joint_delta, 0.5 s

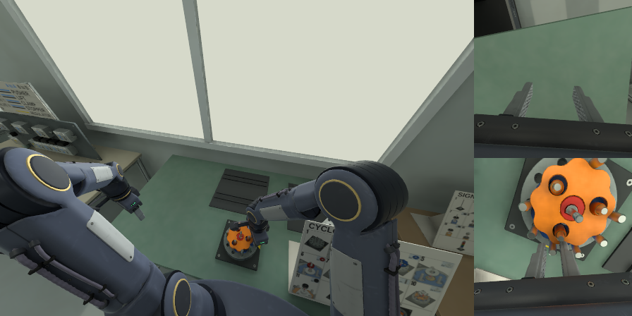R joints -43 48 -7 113 -20 33 116, 344 22 76, 1 0 -100, 87 50 0, 20. L joints 23 7 -27 107 -13 51 -58, 278 500 181, 0 0 -100, 26 97 0, 60. Torso joints 589. Base. Camera 54 23 761, 73 19 -65, 25 -97 0

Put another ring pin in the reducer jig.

R504450507488511560477508 B500500500
